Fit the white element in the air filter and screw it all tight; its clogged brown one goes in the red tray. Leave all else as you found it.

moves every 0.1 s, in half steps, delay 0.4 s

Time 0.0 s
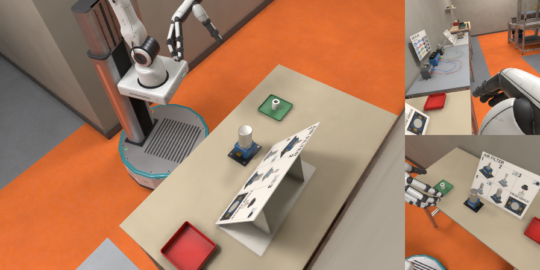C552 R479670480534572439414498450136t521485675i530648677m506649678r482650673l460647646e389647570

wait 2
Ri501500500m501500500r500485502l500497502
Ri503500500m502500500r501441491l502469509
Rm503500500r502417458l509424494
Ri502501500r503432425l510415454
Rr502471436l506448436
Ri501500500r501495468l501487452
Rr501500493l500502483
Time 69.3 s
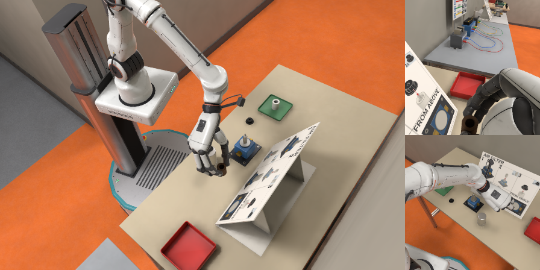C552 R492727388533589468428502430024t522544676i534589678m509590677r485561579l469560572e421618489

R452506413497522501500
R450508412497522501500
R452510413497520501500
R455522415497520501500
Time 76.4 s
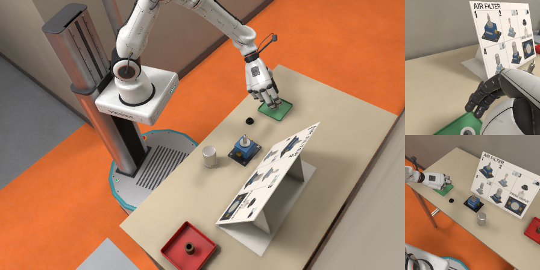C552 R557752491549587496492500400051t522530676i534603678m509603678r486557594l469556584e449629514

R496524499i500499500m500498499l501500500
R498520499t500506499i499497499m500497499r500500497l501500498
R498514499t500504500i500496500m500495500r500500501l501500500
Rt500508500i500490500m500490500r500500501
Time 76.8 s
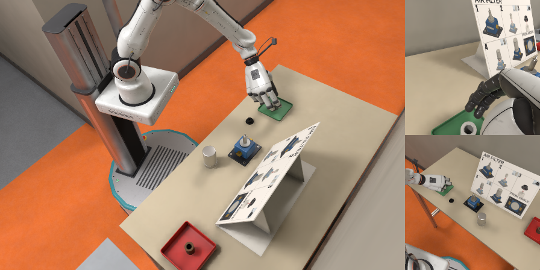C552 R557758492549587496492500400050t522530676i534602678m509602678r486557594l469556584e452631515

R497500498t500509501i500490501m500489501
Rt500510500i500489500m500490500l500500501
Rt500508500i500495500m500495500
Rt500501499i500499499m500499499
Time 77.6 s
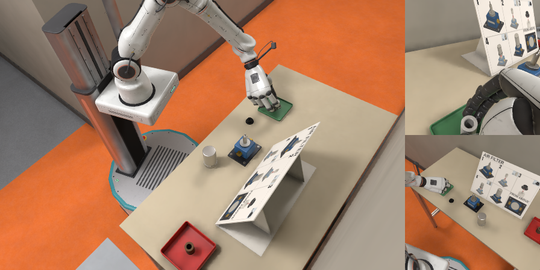C552 R557761492549587496492500400025t522542677i534588679m509589679r486557594l470556585e454633515

R498494499t500508499i500497500m500496499r500500496l501501496
R498472499t500506499i500498500r500501496
R498444499r500501496l500501497
R496422499500502500500t500507498i499497499r500501496l500501497
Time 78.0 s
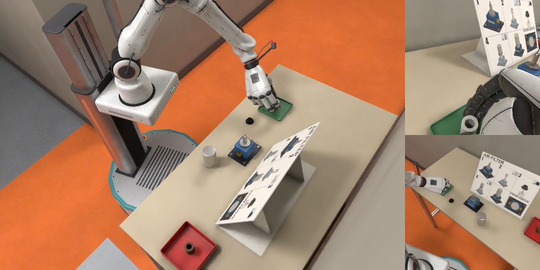C552 R557762492549587496492500400024t522542676i533588677m509588678r486557590l470556581e454633515

R495412497500504500500r500501496l500501497
R492402490501508503500t500508498r500501497l500501497
R484400477501514503500t500509498i500496499m500495498r499501497
R473412458501518503500r499502498
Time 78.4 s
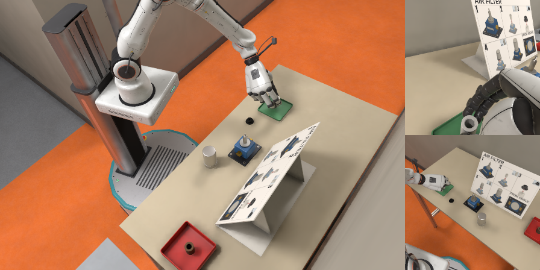C552 R557754492549587496492500400025t522542677i534588678m509589678r486558585l470558576e451630514

R459430439501520503500
R447454424502520504500t501509498m499494498r500502499
R441474415501520503500r500502499
R439490414499518502500
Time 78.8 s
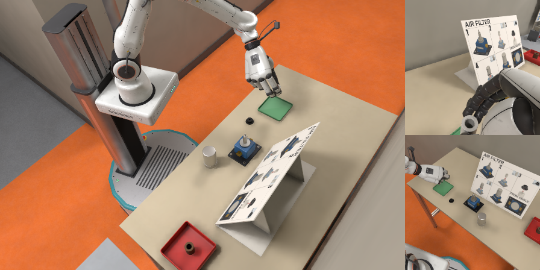C552 R553731487547588492482500402024t522542676i534588678m509589678r486559580l469559573e439623511

R439496411499520502500
R439498411499520502500
R439498411499520502500
R438498413499520502500
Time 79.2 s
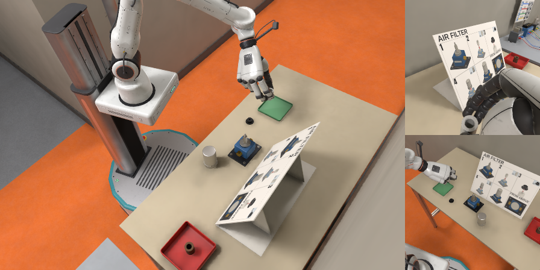C552 R541725470544589486469501405024t522542676i534588678m508588678r486561580l469559573e430619507

R440500417499518502500
R444500422497516501500
R450504431497512501500
R464516450
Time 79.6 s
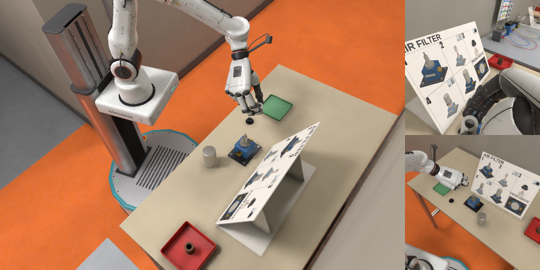C552 R528725450541589481456501410024t522542676i534588678m508588678r486561580l469559573e424617503

R478528468
R488522485
hold
hold
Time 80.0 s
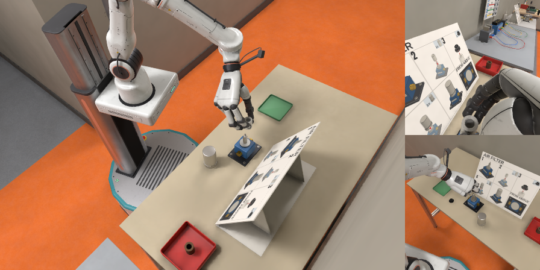C552 R519726437540589478449501414024t522542676i534588678m508588678r486561580l469559573e421616501

Rt500506499i499498500m500497499
R500500500
R500508500
R499516502
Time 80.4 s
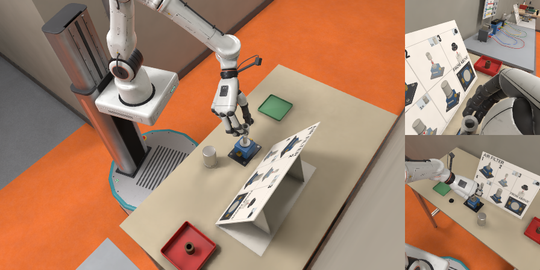C552 R517729434539589477449500414024t522542676i534588678m508588678r486561580l469559573e422616499

R499524502
R497526501
R498526499
R498526499
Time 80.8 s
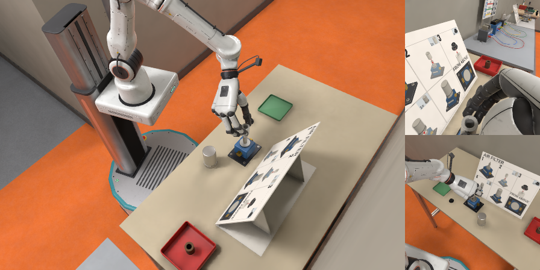C552 R517731434539589477449500414025t522542677i534588678m508588678r486561580l469559573e424617499

R497528501
R497528501
R497526501
R497522501
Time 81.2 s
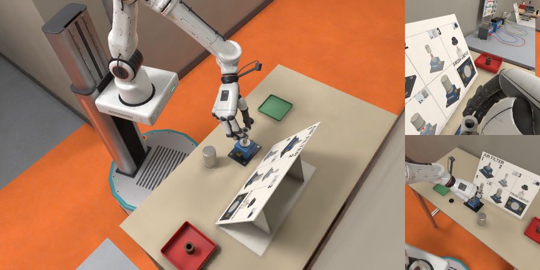C552 R517736434539589477449500414025t522542677i534588678m508588678r486561580l469559573e426618499

R498516499
R498512499
R497506501
R497500501
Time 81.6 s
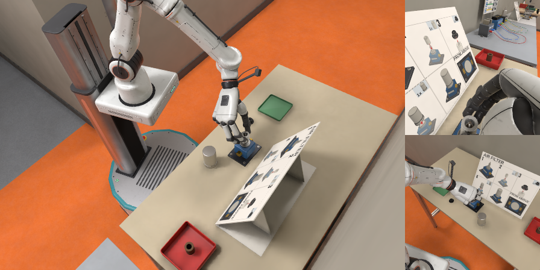C552 R517743434539589477449500414025t522542677i534588678m508588678r486561580l469559573e431619497

hold
hold
Rt500503499i500499499m500498499
R498498499500502500500t500501500i500500501m500499500
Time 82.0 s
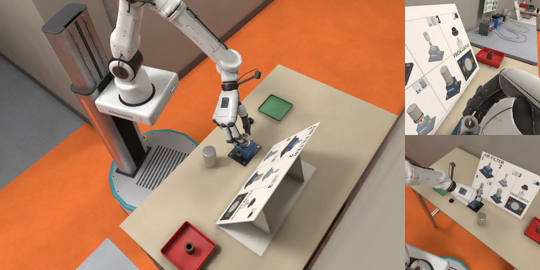C552 R517745434539589477449500414025t522542677i534588678m508588678r486561580l469559573e432620497

Rt500499500i500501500m500501500
Rt500498500i500502500m500502500
Rt500498500i500503500m500503500
R497492501500502500500t500497500i500503500m500503500
R497468501t500493500i500509500m500509500r500497504l500499502
R501442503500498500500t500499500i500503500m500502500r500496505l501497508
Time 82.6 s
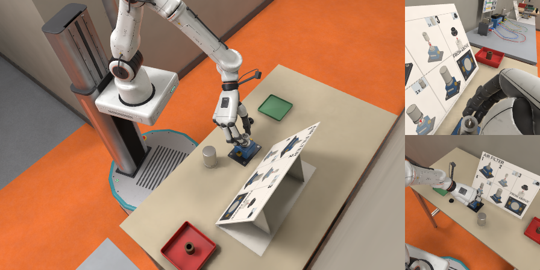C552 R517745434539589476448500414026t522541677i534589679m508589678r486561580l469559573e432620497

R504430519500492507500t500499500i500504500m500503500r500500507l500499506
R510432540501488513500r500499505l500499503
R519456565502482518500l500500502
R525482586503476524500r500500503l501500502
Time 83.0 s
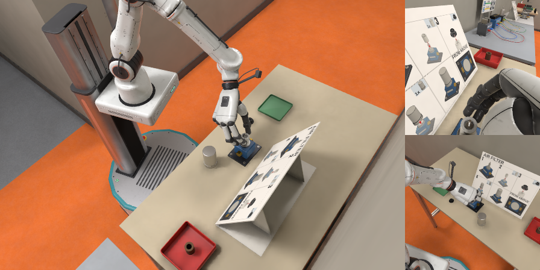C552 R517742434539589476447500415036t522537677i534594679m508594678r486560580l469559573e431619498

R528498595504472527500r500500503l501500502
R528504595505470525500r500500503l501500502
R526514594508470524500r500500503l500500502
R522530586511472524500r500500503l500500502
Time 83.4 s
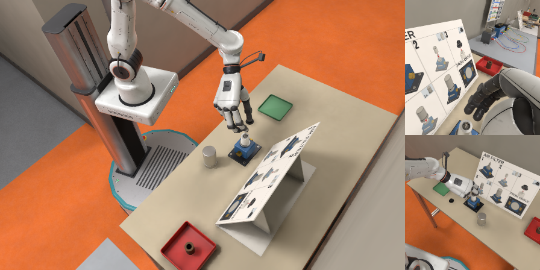C552 R519729442533592480455496411040t522536677i534598679m508597678r486558588l469557579e424617501

R519556565512470522500l500499502
R513580542513470520500r500499501l501499501
R507590519512474518500l501499501
R502588504512476515500
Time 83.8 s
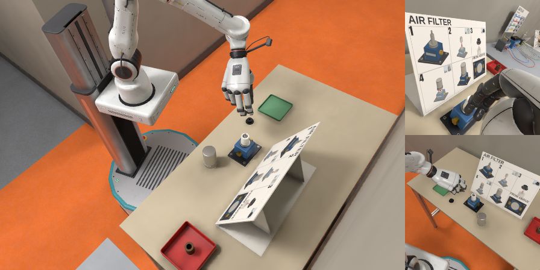C552 R525731466516598489479492403040t522536677i534598679m508597678r486558592l469557583e430619506

R498578499
R497562498503494502500
R496534499
R497512498
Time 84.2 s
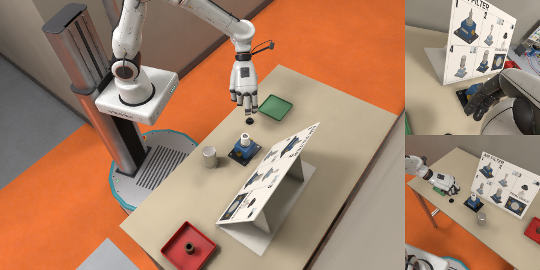C552 R527746474504600497497497400040t522536677i534598679m508597678r486557594l470556584e438622506

hold
hold
R497512501
R499526502t500504500i500495500m500496500
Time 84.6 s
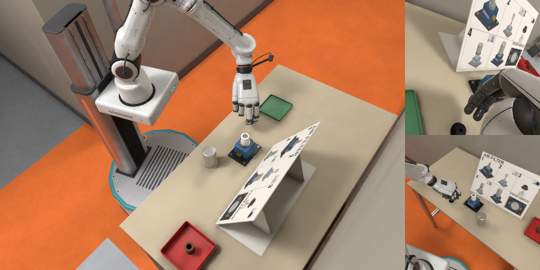C552 R527759474499600500504500400040t522536677i534598679m508597678r486557594l470555585e445626506

R499532502t500504499i500497499m500498499
R499524502t500508499i500495499m500496499r500501497l500501497
R496514499t499504500i500495500m500495500r499500500l501500500
Rt499508500i500490500m501490500r500500501l500500501
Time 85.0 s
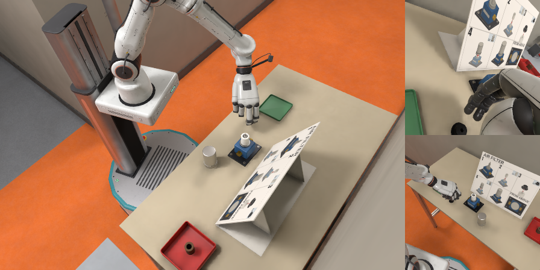C552 R527761474500600500504500400040t522536677i534597679m508597678r486557594l470555585e446627506

R498500499t500509500i500489500m501489500
Rt500503499i500499499m500499499r500500499l500500499
Rt501506498i499499499m499500499r500501496l501501497
Rt501509497i499498498m499499498r500500496l501501496
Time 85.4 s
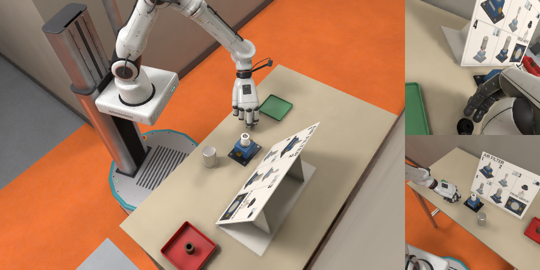C552 R527766474500600500504500400026t521543676i534590678m509591678r486557593l470556584e449628506

Rt501507498i499496499m500497499r500500496l501501496
Ri499495499m500496499r500500496l501501497
Rr500500496l501501497
Rt501507499r500501496l500501497
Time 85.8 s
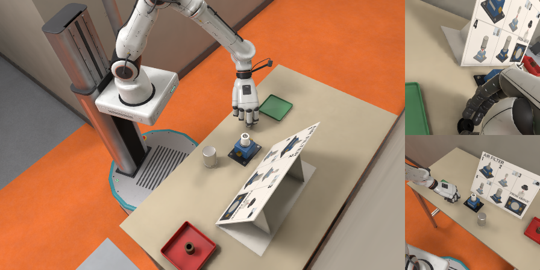C552 R527766474500600500504500400018t521547676i534587678m509587677r486557592l470556583e449628506

R498494499r500501496l500501497
R498472499500498500500r499501496l500501497
R498444499500492500500t501509498i499495499m500496499r499501496l500501497
R497422501500484500500
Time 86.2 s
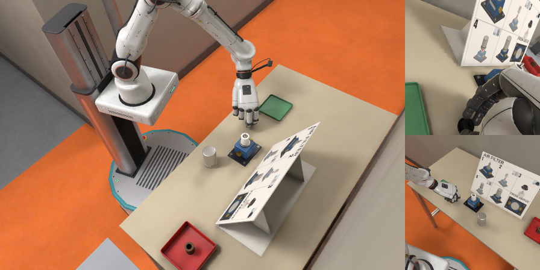C552 R527766474500600500504500400017t521548676i533586678m509586677r486557587l470557578e449628506

R497410498500478500500i499494499r500502498l500501498
R497402498500474500500
R497402493500474500500
R493408471500472500500t500509498r499502499
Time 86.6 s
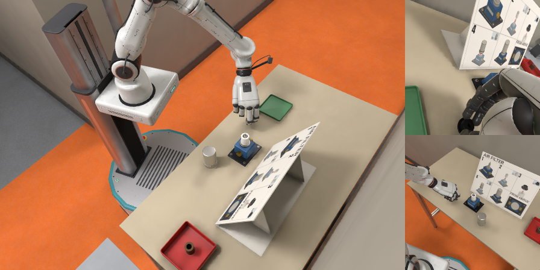C552 R527758474500600500508500400016t521548676i533586678m509586678r486559581l469559574e441624506

R486428445502472501500
R479456419502472501500
R476480405501472498500
R474496401501474498500
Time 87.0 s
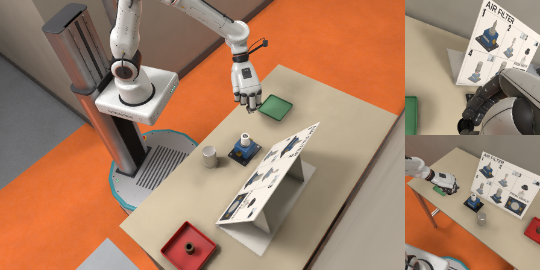C552 R527740474500600500525500403016t521548676i533586679m509585678r486560580l469560572e428618505

R474498401501474498500
R475500407498476499500
R479502419498478499500
R484512441498484499500
